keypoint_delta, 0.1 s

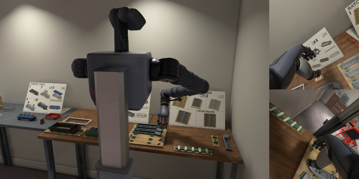R 204 603 1316, 0 100 1, -23 1 -97, 45, tips 15 17 124, 21 77 125, 5 76 125, -13 77 122, -27 79 109. L -40 372 1519, 0 100 1, -24 1 -97, 46, tips 15 -17 124, 21 -78 125, 4 -78 125, -12 -79 122, -28 -81 109. Base. Camera 705, 0 25 97, 100 2 0

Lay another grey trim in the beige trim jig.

R555487475501501498501500498t500499500i500500500m500499500r500500500l500500500 L465551494498500495500500504t500501500i500500501m500500500r500500500l500500500 B500500500
